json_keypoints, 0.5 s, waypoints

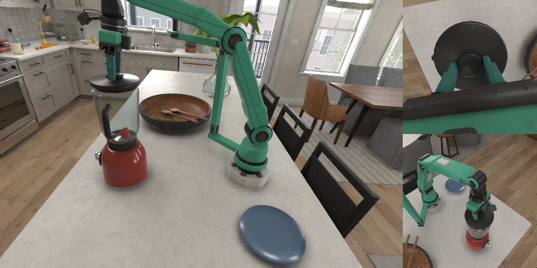R 382 -325 406, 8 -7 -99, -65 -76 0, 51. Camera 664 297 585, -65 -57 -50, -69 72 9
{"arm": {"points": [372.0, -316.5, 524.9, 404.5, -297.7, 405.6, 358.9, -351.7, 405.6]}}

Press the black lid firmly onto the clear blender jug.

{"arm": {"points": [372.6, -317.2, 517.2, 401.1, -303.5, 397.9, 363.9, -347.5, 397.9]}}
